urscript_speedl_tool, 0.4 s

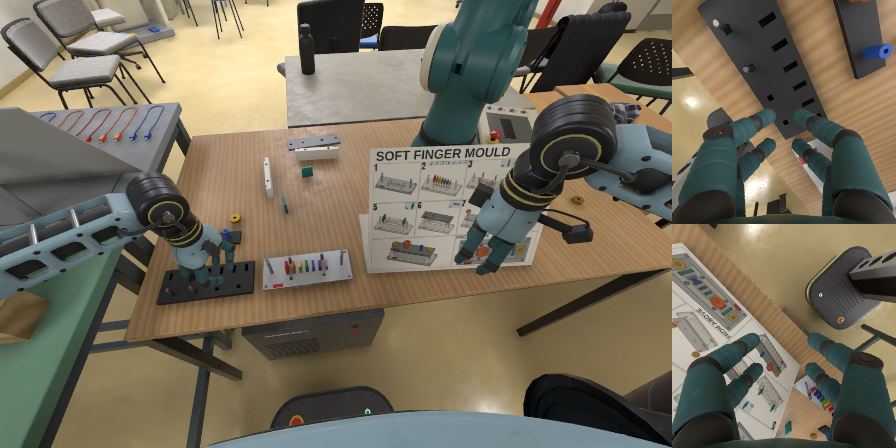R 245 381 236, 0 100 0, -59 0 -81, 48, tips 19 -32 131, 19 32 131, -19 32 131, -19 -32 131. L -259 506 262, 3 100 1, 36 -2 93, 17, tips 19 17 131, 19 -16 131, -19 -17 131, -19 17 131. Base. Camera 591, 0 79 61, 100 0 0

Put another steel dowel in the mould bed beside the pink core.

speedl(in_tool([0.000, 0.000, 0.000, 0.00, 0.00, 0.00]), a=5) # right
rq_move(145) # right
set_thumb([0.000, 0.000, 0.000]) # right
set_index([0.000, 0.000, 0.000]) # right
set_middle([0.000, 0.000, 0.000]) # right
set_ring([0.000, 0.000, 0.000]) # right
speedl(in_tool([0.068, -0.107, 0.023, 0.03, 0.03, 1.65]), a=5) # left
rq_move(216) # left
set_thumb([0.000, 0.000, 0.000]) # left
set_index([0.000, 0.000, 0.000]) # left
set_middle([0.000, 0.000, 0.000]) # left
set_ring([0.000, 0.000, 0.000]) # left
set_base([0.000, 0.000, 0.000])
